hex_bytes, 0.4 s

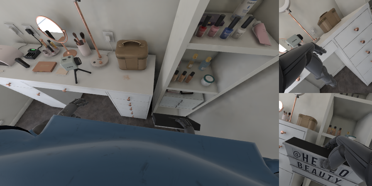R 260 675 115, -35 71 61, 11 -61 78, 40, tips 17 22 123, 26 79 125, 6 79 124, -15 79 121. L -392 624 209, 13 92 36, -31 38 -87, 96, tips 17 13 122, 29 -102 125, 6 -107 125, -18 -107 121. Camera 1352, 0 88 48, 100 0 0

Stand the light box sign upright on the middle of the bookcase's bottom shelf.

47587BA0DA127D1945BC780D8077FA800800800800800800800800800800800800800800800000800800800800800800800800800800800800
